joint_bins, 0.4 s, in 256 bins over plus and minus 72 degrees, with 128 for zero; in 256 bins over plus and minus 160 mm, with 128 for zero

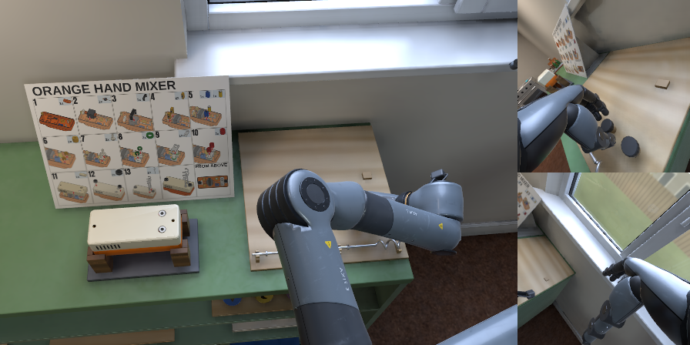R joints 25 90 27 107 -89 104 -157, 421 -331 405, 0 0 -100, 100 0 0, 96, tips 17 -13 122, 29 106 123, 6 107 125, -18 107 121. L joints 103 19 -101 113 76 -96 160, 439 -68 47, 3 2 -100, -70 -71 -4, 35, tips 17 -21 124, 26 -72 125, 6 -73 124, -13 -40 67. Torso joints 602. Camera 104 381 1011, 48 -24 -84, -41 -91 4

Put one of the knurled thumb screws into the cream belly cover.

128 128 128 128 128 128 128 255 128 128 128 128 128 128 128 128 128 128 128 128 128 128 128 128 128 128 128 60 128 123 128 128 134 128 128 134 129 128 128 128 128
